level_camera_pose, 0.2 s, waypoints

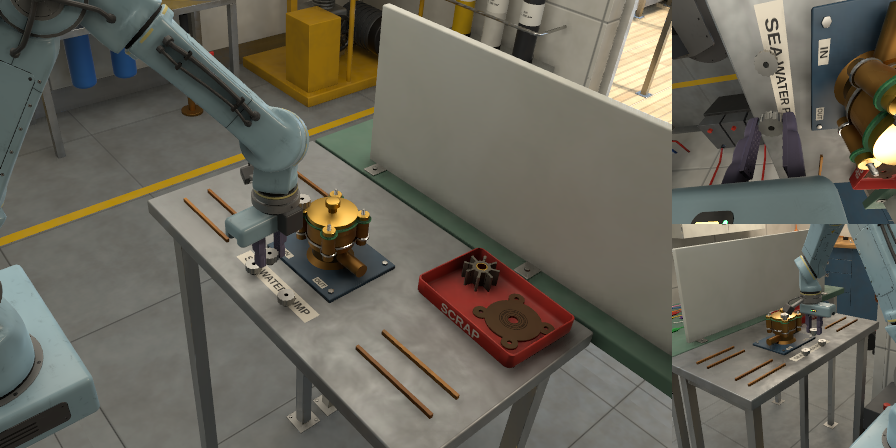R -63 646 785, 0 100 0, 73 0 68, 25. Base. Camera 717, 3 60 80, 100 -4 0
R484662446500600500573500568025 B500500500

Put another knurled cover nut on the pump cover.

R484649446500600500548500588015
